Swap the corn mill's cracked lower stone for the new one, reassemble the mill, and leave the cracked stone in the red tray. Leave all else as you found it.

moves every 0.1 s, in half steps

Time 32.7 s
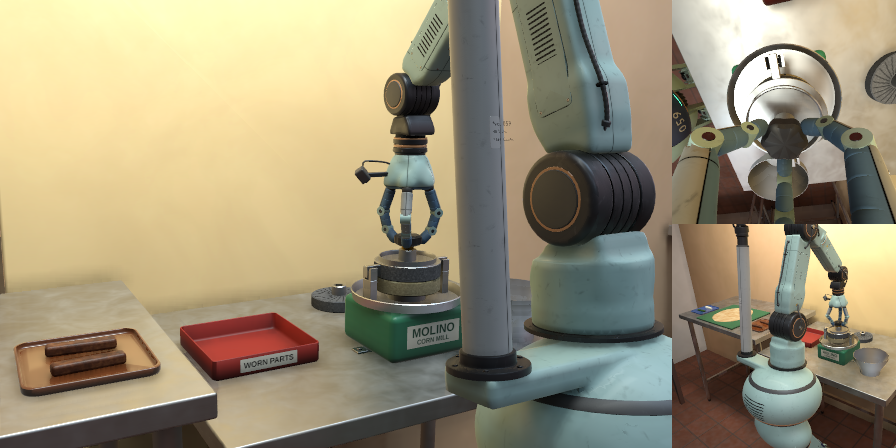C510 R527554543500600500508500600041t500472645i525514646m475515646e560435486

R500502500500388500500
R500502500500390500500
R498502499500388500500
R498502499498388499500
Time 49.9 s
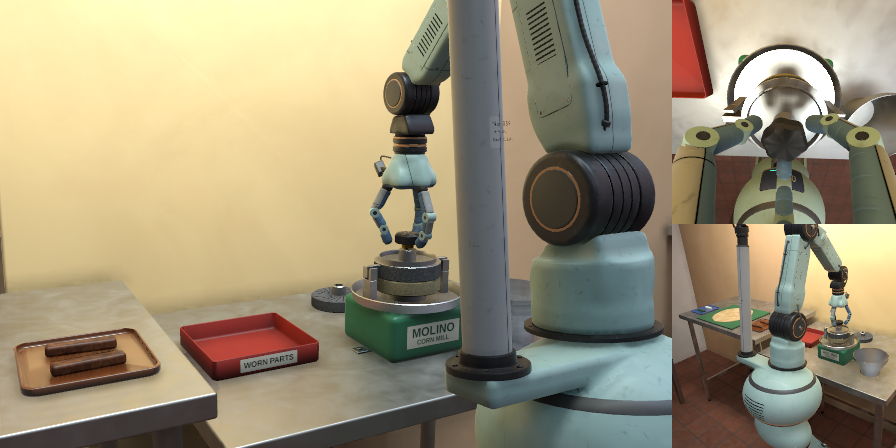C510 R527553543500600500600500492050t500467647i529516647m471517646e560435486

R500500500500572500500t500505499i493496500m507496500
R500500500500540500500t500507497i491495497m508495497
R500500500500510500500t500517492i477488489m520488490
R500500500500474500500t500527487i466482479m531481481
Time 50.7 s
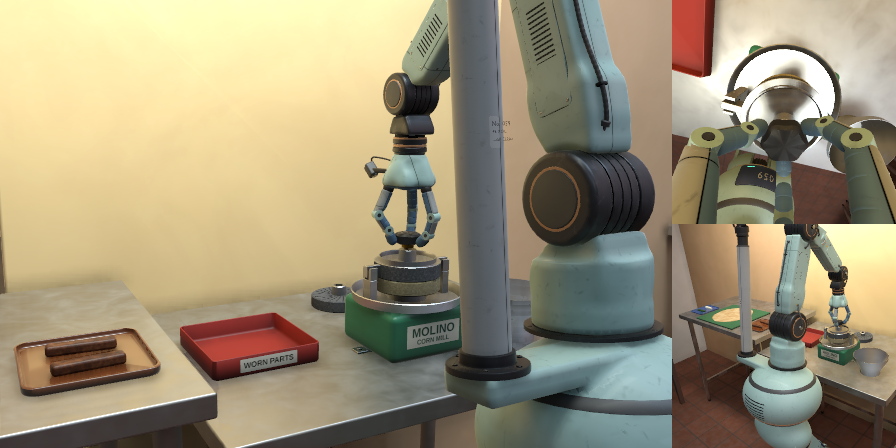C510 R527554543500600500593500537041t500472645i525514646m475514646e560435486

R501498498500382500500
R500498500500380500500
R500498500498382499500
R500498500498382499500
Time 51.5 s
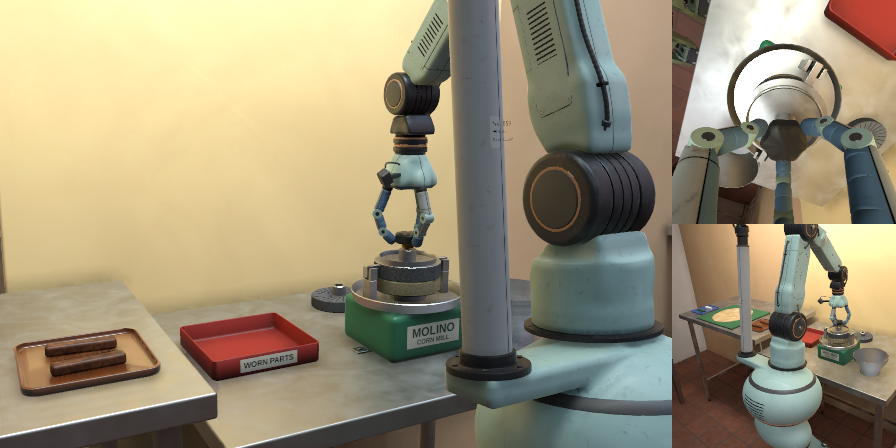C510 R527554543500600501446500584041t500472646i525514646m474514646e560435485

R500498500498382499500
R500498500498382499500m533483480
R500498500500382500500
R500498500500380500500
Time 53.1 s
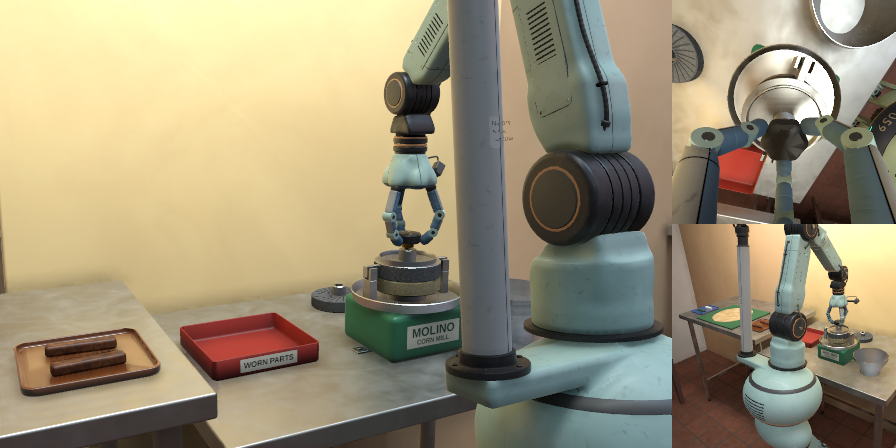C510 R527553543500600500531500405041t500472646i525514646m475514646e560435485

hold
R500494500t500514495i482489492m518490492
R500496500t500501500i499500500m501500500
R500498500t500498500i502501500m498501500
R500500500500504500500t500496500i503502500m497502500
R500500500500528500500t500495500i504503500m496502500
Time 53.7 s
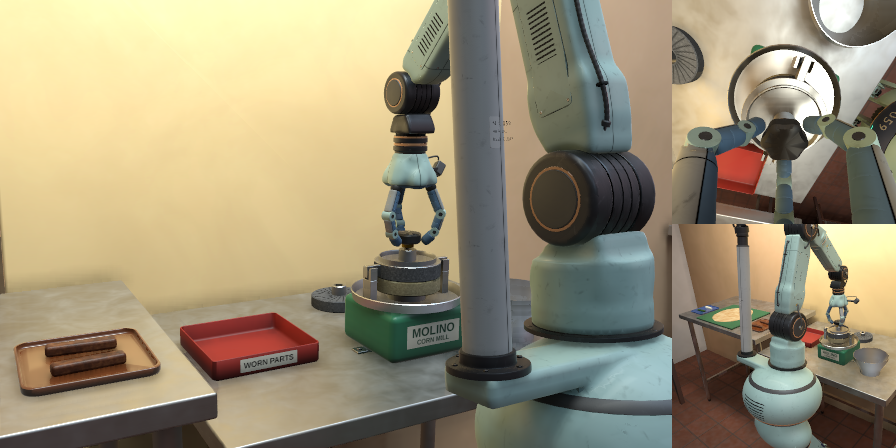C510 R527553543500600500527500404048t500468646i528516646m472516646e560435485

R500500500500556500500t500495500i504503500m496502500
R500500500500584500500
R500500500500606500500i501501500
R500500500500616500500
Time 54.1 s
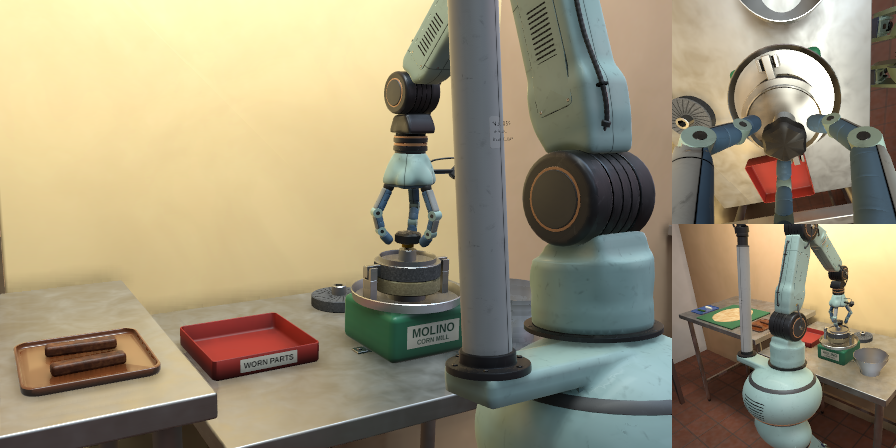C510 R527553543500600500471500404056t500464646i532518647m469518646e560435485

R500500500500618500500
R500500500500618500500
R500500500500618500500
R500500500500618500500
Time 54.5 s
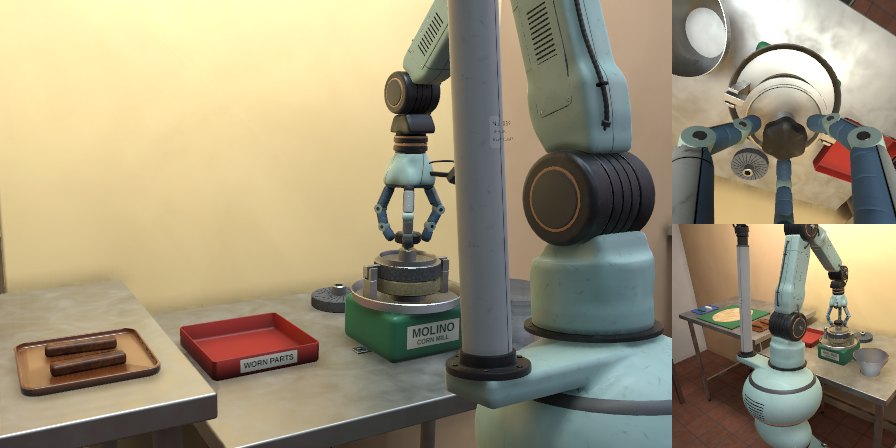C510 R527553543500600500404500472056t500464646i531518647m469518646e560435485

R500500500500620500500
R500500500500618500500
R500500500500618500500
R500500500500620500500
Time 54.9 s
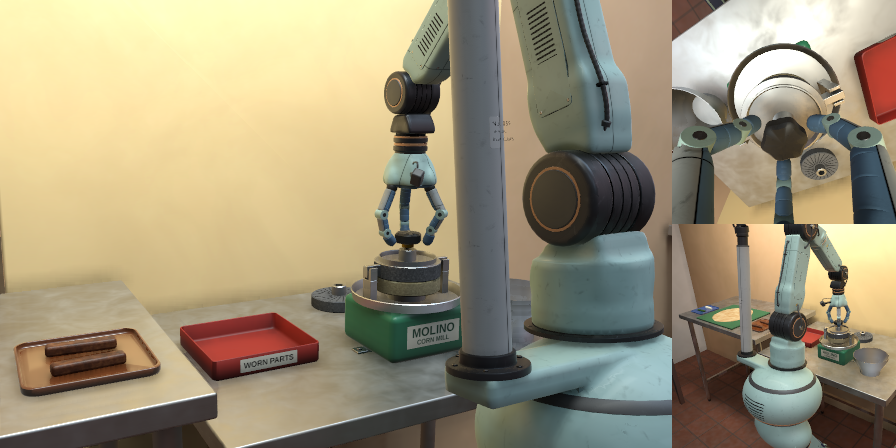C510 R527553543500600500412500547056t500464646i531518647m469518646e560435485

R500500500500618500500
R500500500500618500500
R500500500500618500500
R500500500500616500500
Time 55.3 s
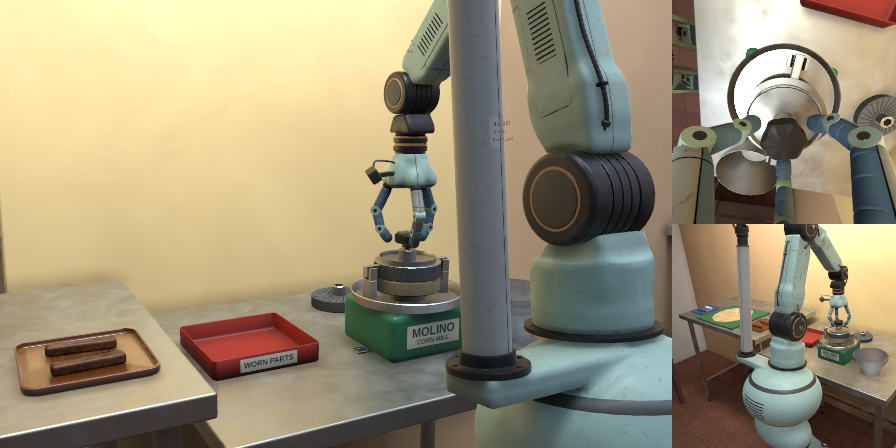C510 R527553543500600500491500600056t500464646i531518647m469518646e560435485

R500500500500618500500
R500500500500620500500
R500500500500620500500
R500500500503618499500
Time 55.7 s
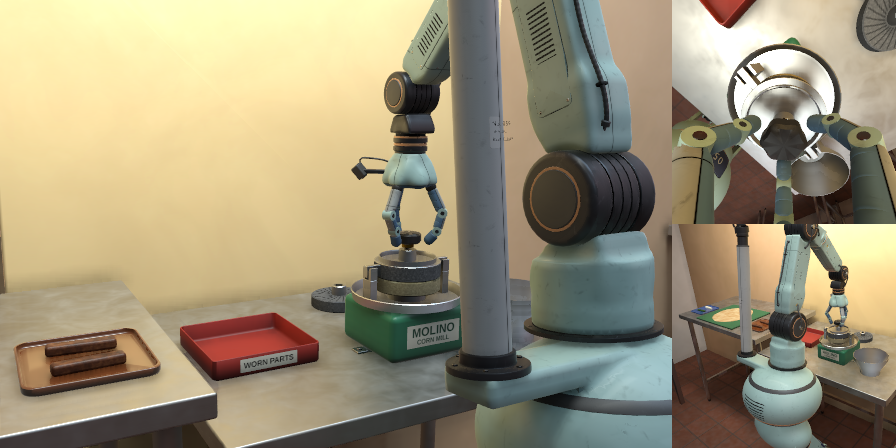C510 R527553543500600500563500578056t500464646i531518647m469518646e560435486

R500500500503620499500
R500500500500618500500
R500500500500616500500t500505500i495497500m505498500
R500500500500596500500t500511500i490494500m510495500
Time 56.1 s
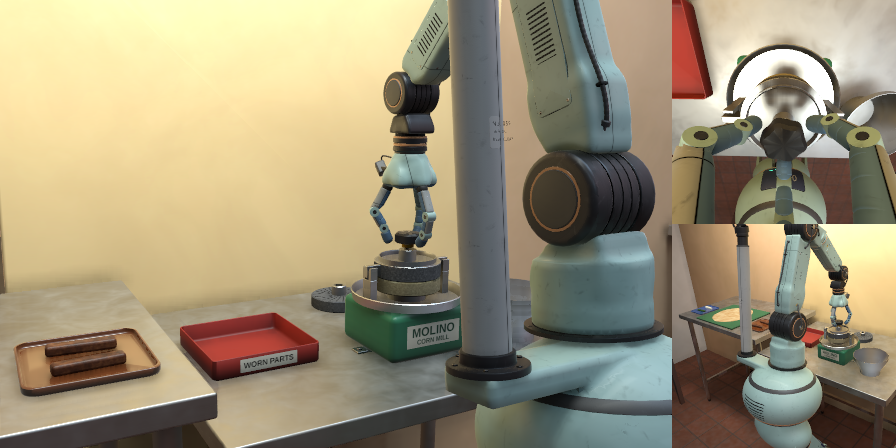C510 R527553543500600500600500492051t500467646i529517647m471517646e560435486

R500500500502572501500t500508500i493496500m507496500
R500500500502540501500t500506498i491495497m508495497
R500500500500508500500t500515493i479488489m520487489
R500500500498474499500t500525487i467482479m532481480
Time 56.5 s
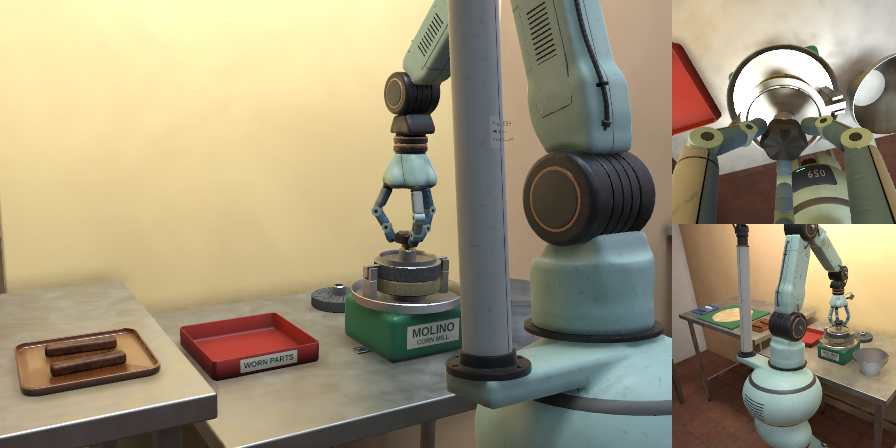C510 R527553543500600500595500470042t500471646i525514646m475515646e560435485

R500500500500444500500t500526487i467482479m532481480
R500498500500414500500
R500498500500394500500t500525488i468481480
R500498500500382500500
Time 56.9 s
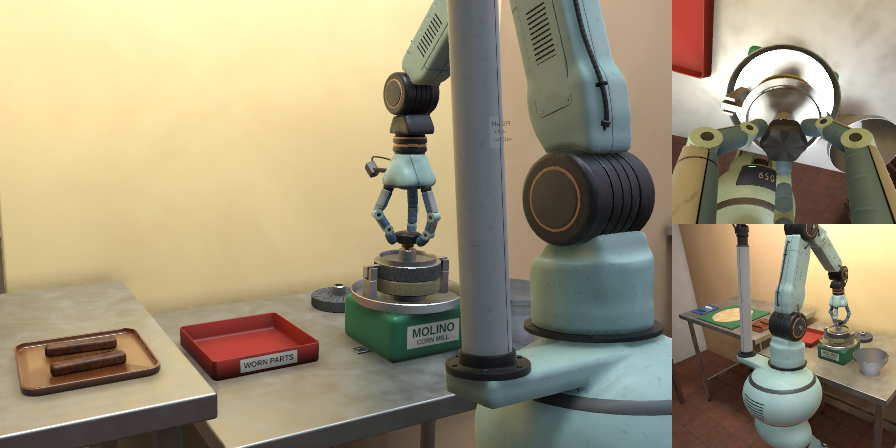C510 R527553543500600500593500536041t500472645i524515646m475514646e560435486

R500498500500382500500
R500498500500380500500
R500498500498380499500
R500498500498382499500
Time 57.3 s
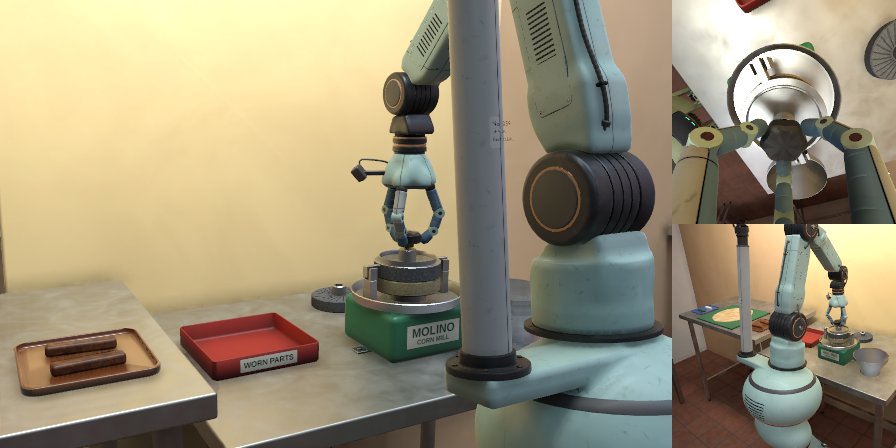C510 R527553543501600500531500595041t500472645i524514646m475514646e560435486

R500498500500382500500
R500498500499380502500
R500498500498382499500
R500498500498380499500
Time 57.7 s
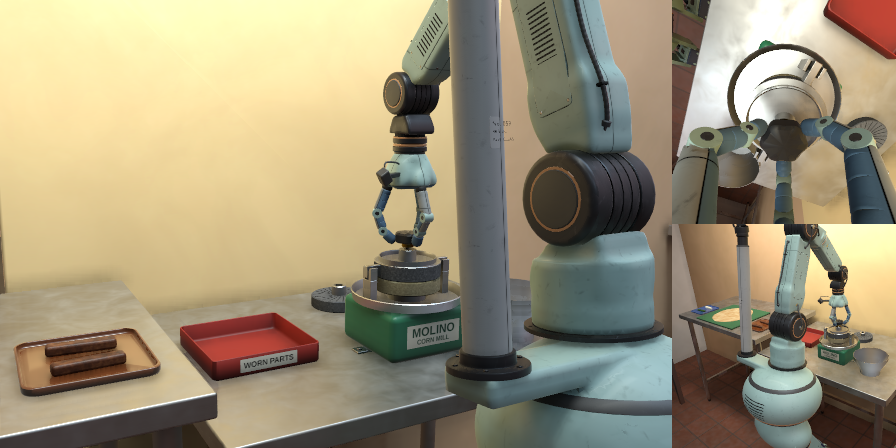C510 R527553543501600500446500584041t500472645i524514646m475514646e560435486

R500498500500380500500
R500498500500380500500
R500498500498382499500
R499498502498380499500
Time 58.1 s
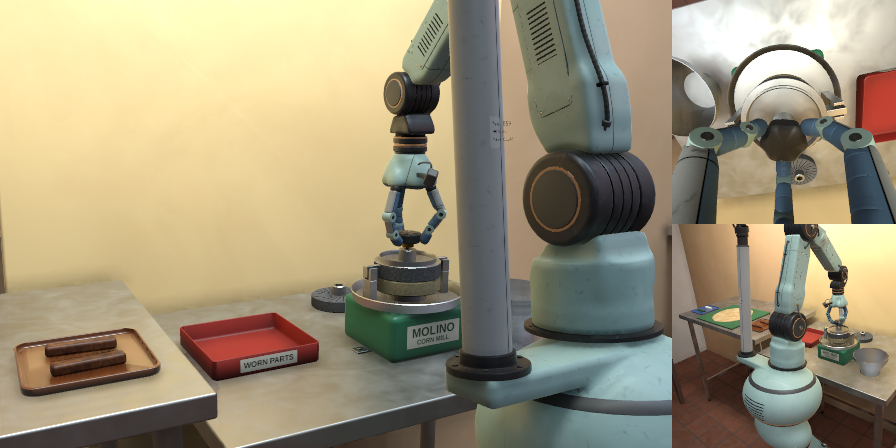C510 R527553543500600500401500511041t500472645i524514646m475514645e560435485

R499498502500380500500
R500496500500382500500
R500496500500382500500
R499496502498380499500
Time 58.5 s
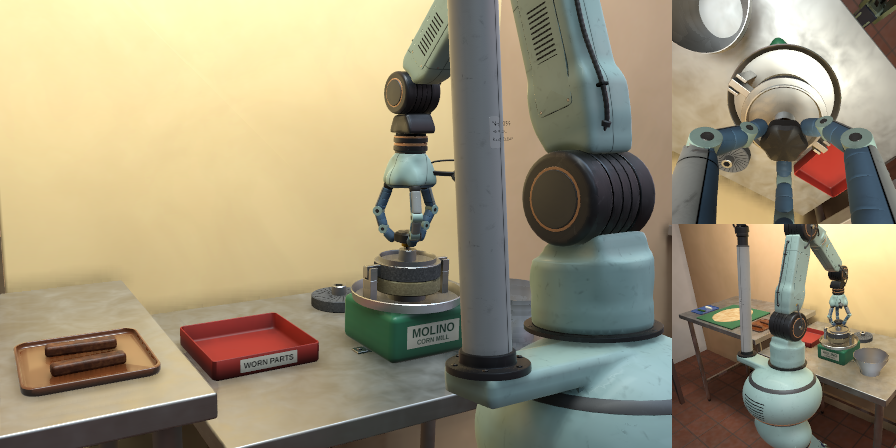C510 R527553543500600500428500430041t500472645i524514646m475515645e560435485

R500496500498380499500
R500498500500380500500i469480480m533482480
R500498500500386500500
R500498500500404500500
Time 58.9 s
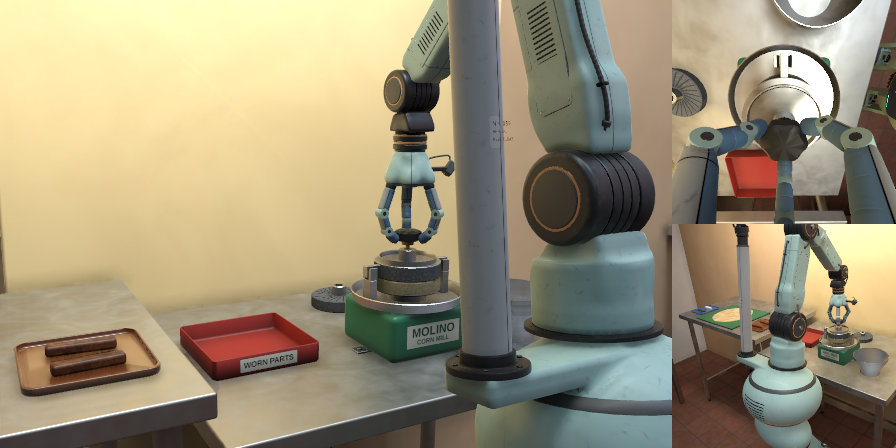C510 R527552543500600500506500400041t500472645i525513646m476515645e560435485

R500498500500428500500
R501498498500460500500
hold
R500500500
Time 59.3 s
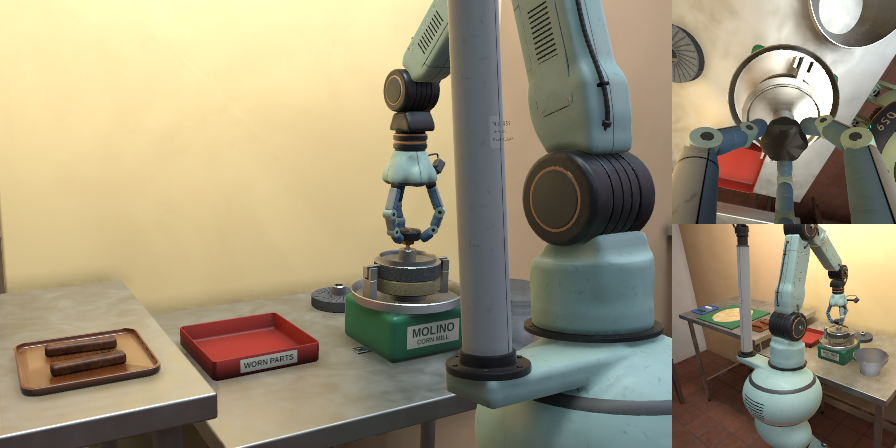C510 R527552543500600500531500405041t500472645i525513646m476515645e560435485

hold
R500498500i468482480m531481480
R500486500
R499472497
R491462488500506500500
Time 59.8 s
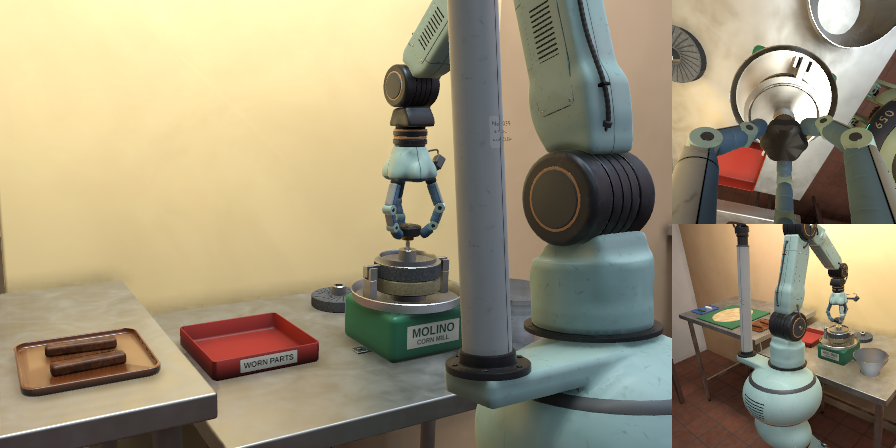C510 R527549543500600500530500405041t500472645i525514646m475515645e561434483

R481460472500514500500
R465478449500526500500
R452502427500542500500
R446522421500558500500
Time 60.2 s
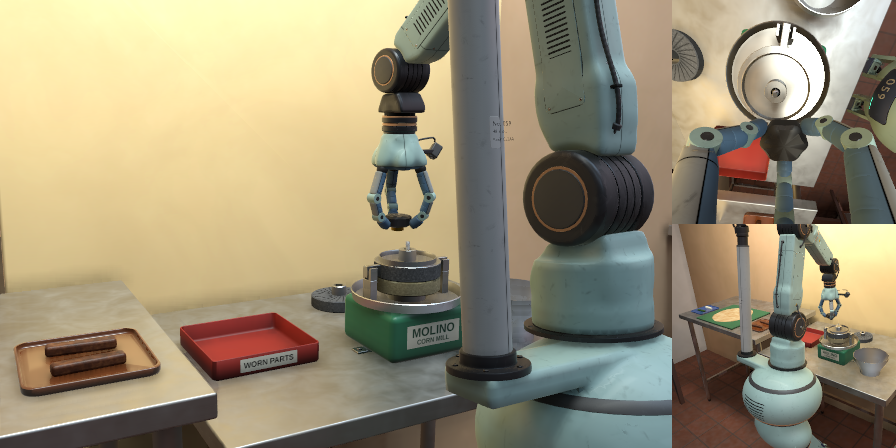C510 R521544535500600500516500401041t500472645i525514646m475515645e564432477

R448536421499566502500
R448546421499572502500
R451554425499574502500
R453560430499574502500
